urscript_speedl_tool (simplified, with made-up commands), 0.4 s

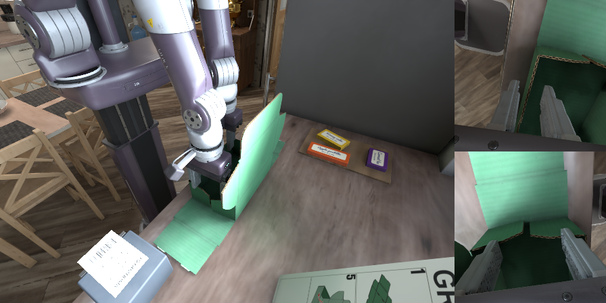R -49 414 330, -2 100 0, -86 -1 51, 78. L -14 412 507, 0 100 0, 87 0 -49, 30. Base. Camera 497, -1 66 75, 100 2 0

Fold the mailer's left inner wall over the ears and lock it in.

right: speedl(in_tool([-0.001, 0.001, 0.000, 0.00, -0.01, 0.00]), a=5)
right: rq_move(37)
left: speedl(in_tool([0.088, 0.030, -0.054, 0.10, -0.18, -0.52]), a=5)
left: rq_move(188)
set_base([0.000, 0.000, 0.000])
